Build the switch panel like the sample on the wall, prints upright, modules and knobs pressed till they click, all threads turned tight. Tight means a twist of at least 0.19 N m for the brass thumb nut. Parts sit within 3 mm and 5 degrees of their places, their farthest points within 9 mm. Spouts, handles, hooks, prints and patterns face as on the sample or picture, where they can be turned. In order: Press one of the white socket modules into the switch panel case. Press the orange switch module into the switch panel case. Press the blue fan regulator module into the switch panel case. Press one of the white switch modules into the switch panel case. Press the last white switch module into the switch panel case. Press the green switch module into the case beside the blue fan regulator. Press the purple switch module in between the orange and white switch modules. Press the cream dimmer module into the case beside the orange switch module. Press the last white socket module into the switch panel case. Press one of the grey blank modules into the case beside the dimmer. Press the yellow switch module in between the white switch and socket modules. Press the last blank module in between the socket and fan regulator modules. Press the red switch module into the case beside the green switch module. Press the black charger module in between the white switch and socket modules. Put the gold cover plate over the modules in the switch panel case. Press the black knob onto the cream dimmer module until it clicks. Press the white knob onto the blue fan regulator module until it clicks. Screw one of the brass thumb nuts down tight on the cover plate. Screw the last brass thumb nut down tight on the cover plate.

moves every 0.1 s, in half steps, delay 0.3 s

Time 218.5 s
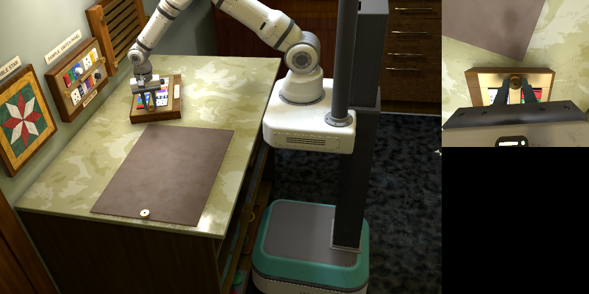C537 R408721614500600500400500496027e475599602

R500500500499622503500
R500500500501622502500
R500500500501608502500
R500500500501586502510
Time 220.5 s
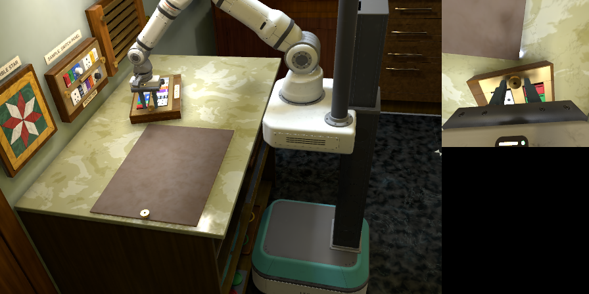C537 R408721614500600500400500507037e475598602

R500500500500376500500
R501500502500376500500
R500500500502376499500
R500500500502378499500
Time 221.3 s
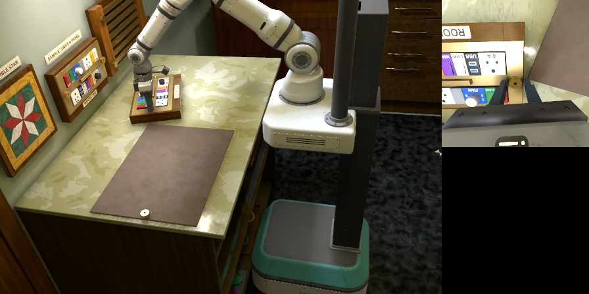C537 R408721614500600500523500403037e475598602

R500498500502376499500
R500500500502376499500
R500500500500376500500
R500500500500376500500
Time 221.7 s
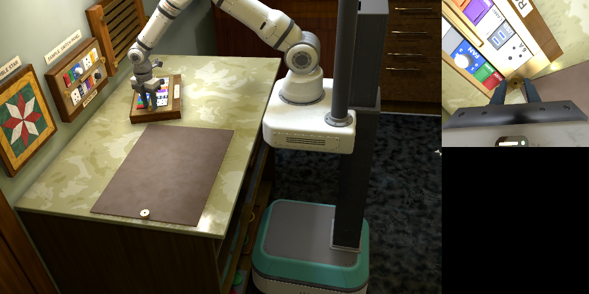C537 R408721614500600500585500447037e476598602

R500500500500376500500
R502502499500380500500
R500502500500394500500
R500502500501414502464
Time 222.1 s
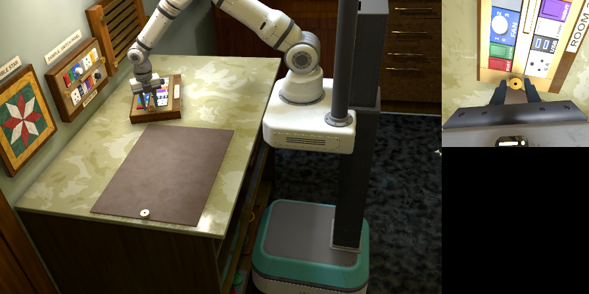C537 R408721614500600500591500542037e475598602

R500502500501450502500
R502500499500480500500
hold
hold
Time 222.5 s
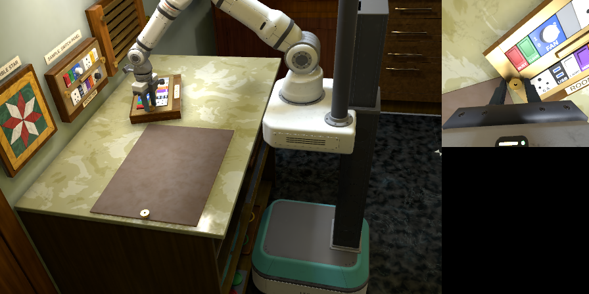C537 R408721614499600500542500591037e475599602

R500500500500502500500
hold
hold
R500500500500532500500
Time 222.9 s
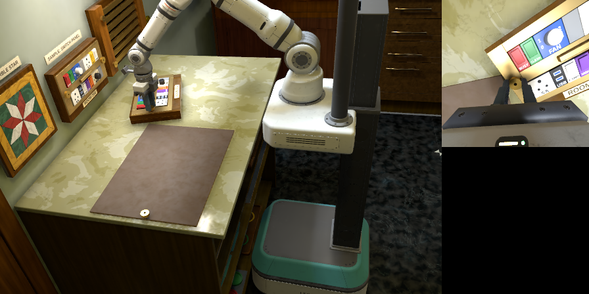C537 R408721614500600500539500592025e475599602

R500500500500566500500
R500500500500596500500
R500500500500612500500
R500500500498622501500
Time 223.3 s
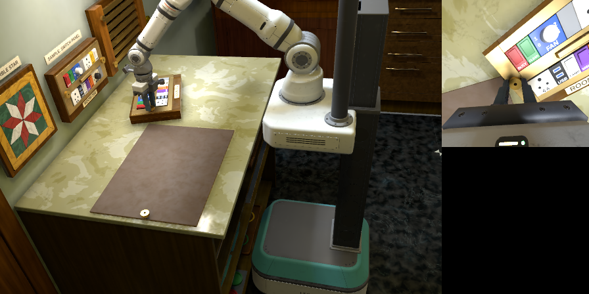C537 R408721614500600500552500585025e475599602

R500500500498624501500
R500500500498624501500
R500500500498624501500
R500500500499624503500
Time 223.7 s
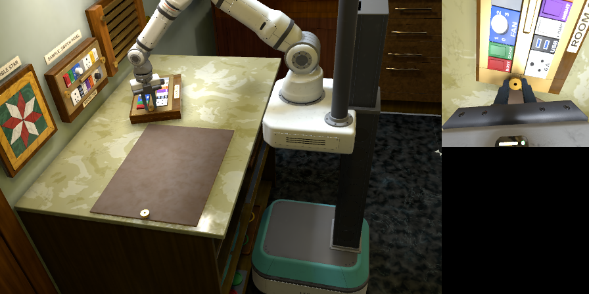C537 R408721614500600500595500532025e475599602

R500500500499624503500
R500500500499624503500
R500500500499624503500
R500500500499624503500
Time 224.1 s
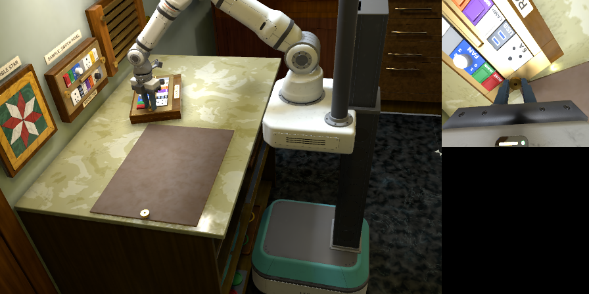C537 R408721614501600500585500447025e475599602

R500500500501624502500
R500500500501624502500
R500500500501624502500
R500500500501624502500
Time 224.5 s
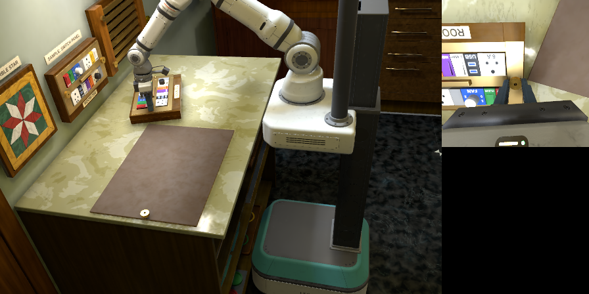C537 R408721614501600500502499400025e475599602

R500500500501624502500
R500500500501624502500
R500500500501624502500
R500500500501624502500
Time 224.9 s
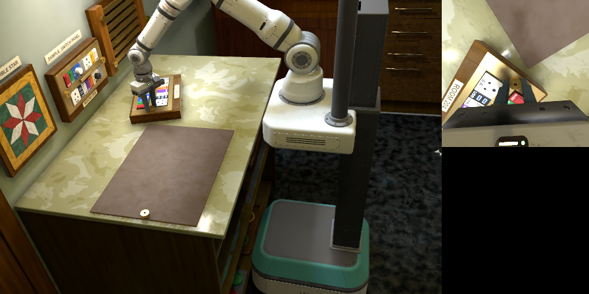C537 R408721614500600499431500427025e475599602

R500500500500624500500
R500500500500624500500
R500500500500624500500
R500500500500624500500
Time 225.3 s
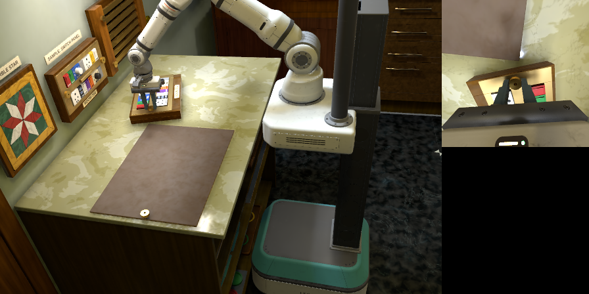C537 R408721614500600500402500518025e475599602

R500500500500620500500
R500500500500606500500
R500500500500586500511
R500500500500550500500
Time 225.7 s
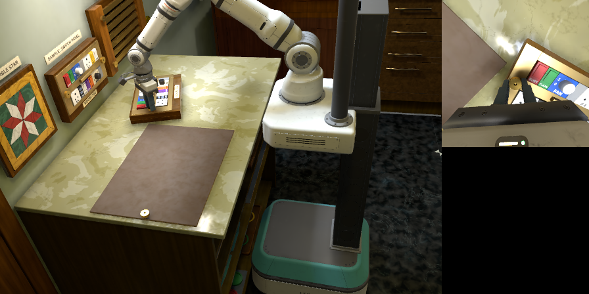C537 R408721614500600500451500587025e475599602

R500500500500520500500
hold
R500498500500494500500
R500498500500466500500
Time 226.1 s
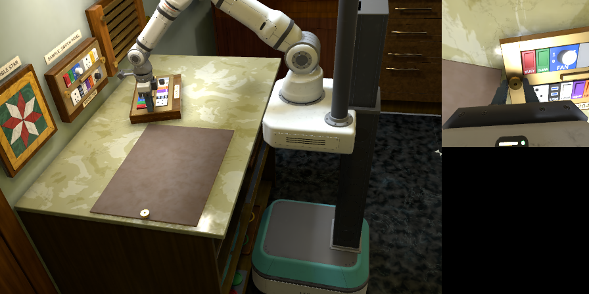C537 R408722614500600500499500600031e475599602

R500496500500436500500
R500496500500406500500
R500496500500388500500
R500498500500378500500
